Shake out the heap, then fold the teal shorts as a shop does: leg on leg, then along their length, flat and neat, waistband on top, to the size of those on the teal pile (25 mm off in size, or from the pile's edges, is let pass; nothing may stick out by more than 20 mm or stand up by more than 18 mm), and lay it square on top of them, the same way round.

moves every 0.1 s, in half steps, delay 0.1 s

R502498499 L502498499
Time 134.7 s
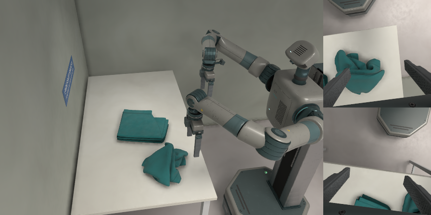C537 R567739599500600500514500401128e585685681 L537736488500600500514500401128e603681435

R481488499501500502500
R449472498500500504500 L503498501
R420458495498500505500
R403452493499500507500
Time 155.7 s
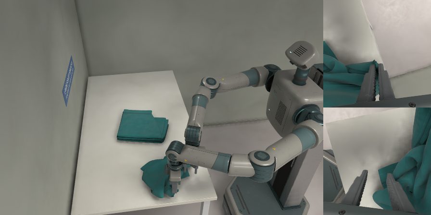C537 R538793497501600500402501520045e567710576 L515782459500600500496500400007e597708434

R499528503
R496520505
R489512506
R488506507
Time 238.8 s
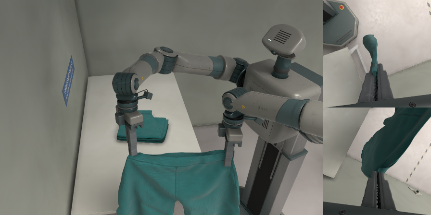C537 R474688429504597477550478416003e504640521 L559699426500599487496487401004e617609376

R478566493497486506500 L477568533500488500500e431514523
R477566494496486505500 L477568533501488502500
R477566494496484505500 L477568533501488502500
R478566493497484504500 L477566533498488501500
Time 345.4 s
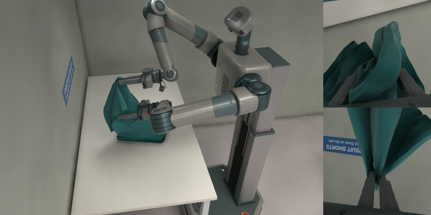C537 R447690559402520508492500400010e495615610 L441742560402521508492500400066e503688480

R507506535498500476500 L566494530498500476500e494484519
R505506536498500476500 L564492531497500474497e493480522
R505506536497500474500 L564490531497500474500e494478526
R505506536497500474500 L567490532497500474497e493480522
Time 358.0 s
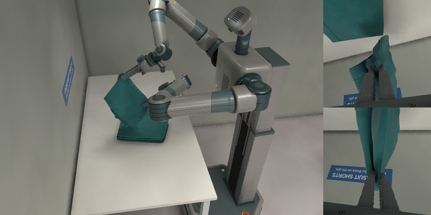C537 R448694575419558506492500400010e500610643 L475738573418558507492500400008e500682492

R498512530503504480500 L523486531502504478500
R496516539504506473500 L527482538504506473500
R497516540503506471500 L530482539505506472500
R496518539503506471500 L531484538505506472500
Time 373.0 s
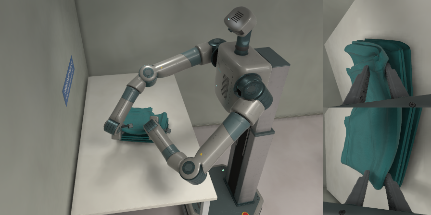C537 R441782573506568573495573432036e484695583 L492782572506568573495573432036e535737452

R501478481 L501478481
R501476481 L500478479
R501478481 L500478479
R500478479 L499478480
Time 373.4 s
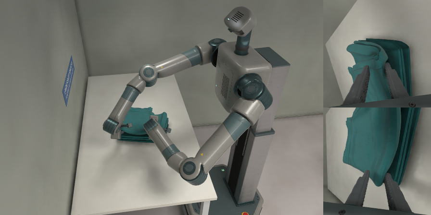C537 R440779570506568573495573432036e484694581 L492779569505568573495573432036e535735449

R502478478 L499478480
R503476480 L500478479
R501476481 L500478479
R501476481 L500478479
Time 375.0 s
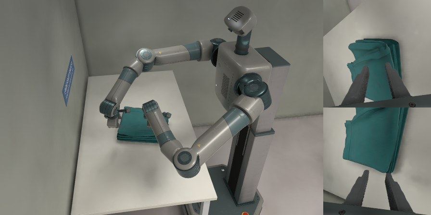C537 R440758558504582557494557418039e480673587 L490758557505582557493557418039e526715444

hold
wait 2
R503498505 L502498504
R502500508 L501498506
hold
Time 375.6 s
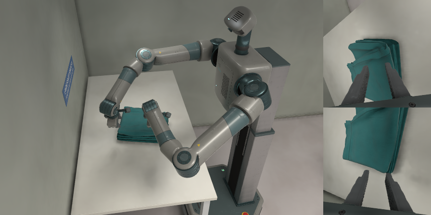C537 R440758559504582557494557418039e480673588 L490758557505582557493557418039e526715445

hold
hold
hold
R502512512485500501495 L506512511486500503500
R501526522472500503490 L509526520472500503497
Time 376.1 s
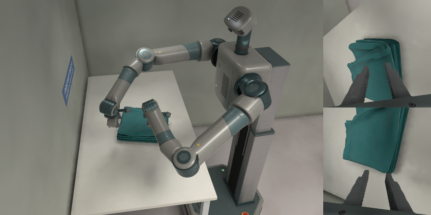C537 R439758559504582557494557418039e480673588 L490758558505582557493557418039e526715445

R501534531462502505500 L510536531462500505500
R500536534458502502494 L509538534457500505500
R501536531456500503500 L510538531456500503500
R502536529456500503494 L510538527456500503496
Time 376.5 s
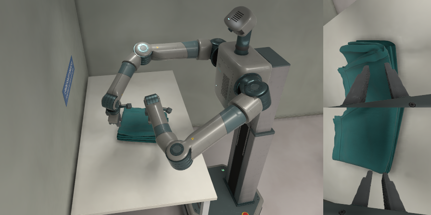C537 R439764564503592540492540409023e476670609 L492764562503592539492539408036e516711458

R501536527456500503500 L511536526457500505500
R501534527456500503495 L512536527457500505500
R502534529456500503500 L511534528457500505500e456472612
R502532529459500504500 L510534527459500504500
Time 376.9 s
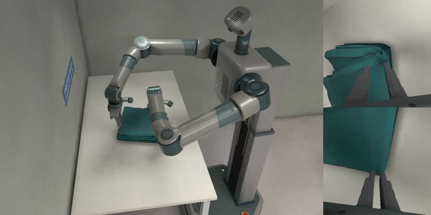C537 R439769567501598519492519402012e475672625 L493770566502598519492519402032e510708471

R501530520470500503500 L508530519471500504500
R501526511e505518538 L505528509483500502497
R504526500e502516504 L504528500494500501497
R504526495e499520494 L503528494
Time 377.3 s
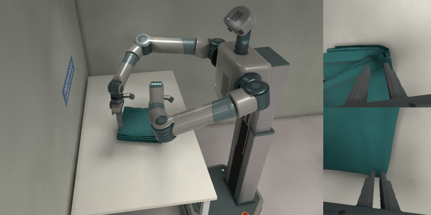C537 R439775572500600500492500400012e477676641 L494775570500600500492500400029e505705485

R503528496e498520488 L503526496
R503528501e498524492 L502528499
R501526502e499520489 L501526502
R503526501 L503528501
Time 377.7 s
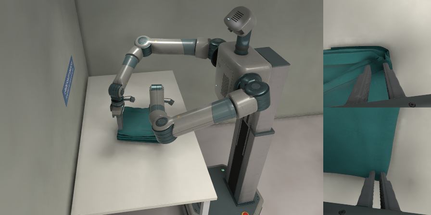C537 R439780571500600500492500400012e476679640 L494781569500600500492500400029e506709486

R502518499 L502520499
R504516498 L504516498
R504512498 L504512498
R501510497 L502510499
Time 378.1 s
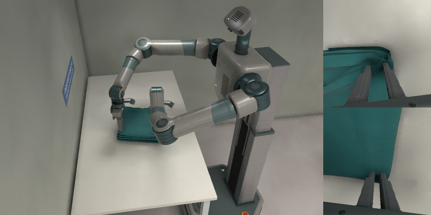C537 R439784571500600500492500400012e476681640 L494784570500600499492499400029e506710486

R502510499 L502510499
R502508499 L502508499
R504506498 L502506499
hold
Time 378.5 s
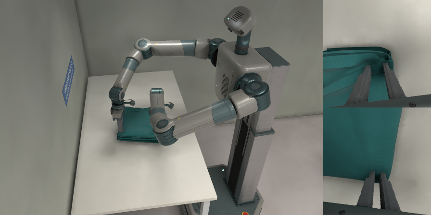C537 R439786571500600500492500400012e476682639 L494786570500600500492500400029e507711486

hold
hold
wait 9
L502500495
hold
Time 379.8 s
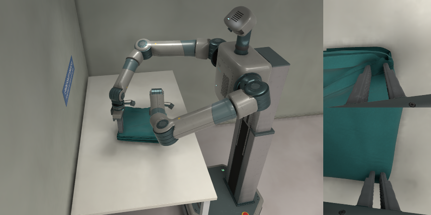C537 R439786571500600500492500400012e476682639 L494786570500600500492500400029e507712486

L502500495
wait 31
R502500499 L502500499
R502502499 L502504499
R502504499 L504506498
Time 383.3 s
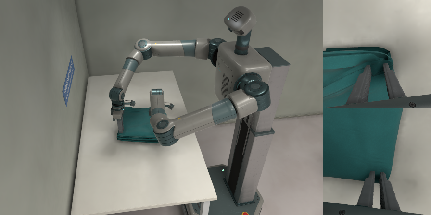C537 R439786571500600500492500400012e476682639 L494786569500600500492500400029e507712486

R502506499 L504506498
R502506499 L501506497
L501506497
R502504499
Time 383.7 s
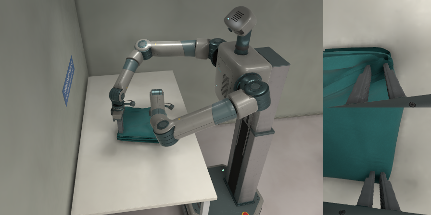C537 R439787571500600500492500400012e476683639 L494787569500600500492500400029e507712486

R502502499
hold
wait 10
R502494499 L502496499
R502488499 L502490499
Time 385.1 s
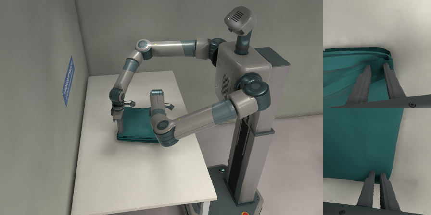C537 R439787571500600500492500400012e476683639 L494787569500600500492500400029e507712486

R502482499 L502484499
R502478499 L504480498
R502476499 L504476498
R504474500 L504474498
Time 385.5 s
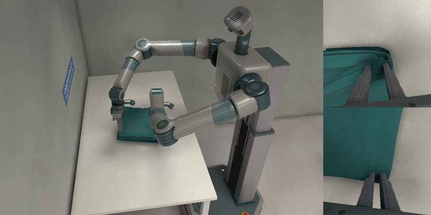C537 R439785571500600500492500400012e476682639 L494785569500600500492500400029e507712486

R502476499 L502474499
R502476499 L502476499
R502476499 L502476499
R503472501 L502472499
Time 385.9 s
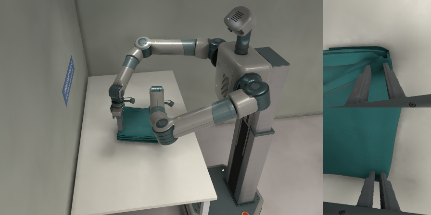C537 R439781571500600500492500400012e476680640 L494781569500600500492500400029e506710486

R503450505 L503450505
R504424512 L503424510
R503402514 L504404516e482442512
R506398515 L506400515
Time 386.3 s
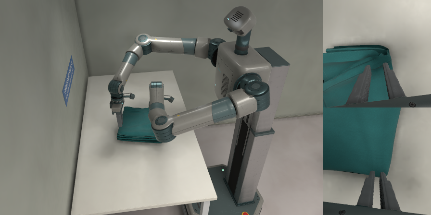C537 R439773572500600500492500400012e477676642 L494773570500600500492500400029e505706486

R504424512 L504426512
L505458504
L503484501
hold
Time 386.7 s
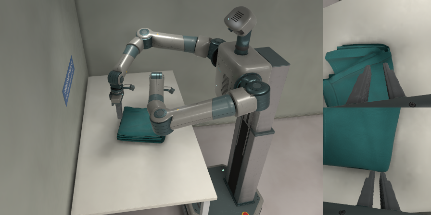C537 R439762574500600500492499400012e478668646 L494762572500600500492500400029e503698488

hold
hold
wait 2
R503496494
hold
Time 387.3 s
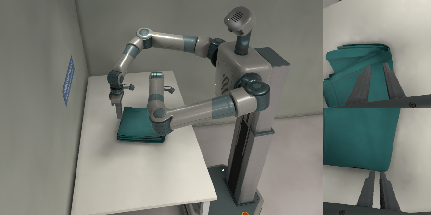C537 R439761574500600500492500400012e478668646 L494762572500600500492500400029e503697488

hold
hold
hold
R507480526500498500519 L499514519500492500503
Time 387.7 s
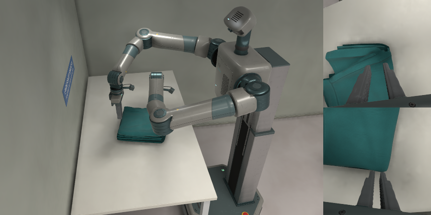C537 R439761574500600500492500400012e478668646 L494762572500600500492500400029e503697488

R510462553500496500539e516472546 L494528540500482500500
R514446577500494500500e523466569 L491540559500476500500
R518442585500494500520e528464573 L490542566501474502500
R519440587500494500500e532470576 L488542567501474502500
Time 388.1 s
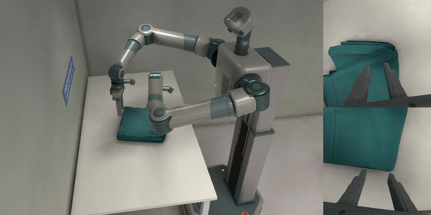C537 R440755582500600500494500400065e480665652 L493766578501600499501499400032e502700493

R518440585500494500519 L488544563501474502503
R518440584502494499500 L488544563501474502500
R517440582502494499510 L489542560501474502500
R518444581502492499500 L491536543
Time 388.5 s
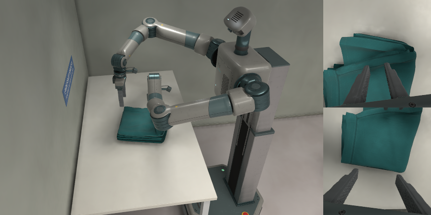C537 R443746596499600499498499400099e486659666 L490774589500600499516499401035e503705504

R520448580500492500510 L497530524501490502500
R522450579 L499526507
R523452576500494500509 L502526499
R524452578502494499500e542488557 L503524496
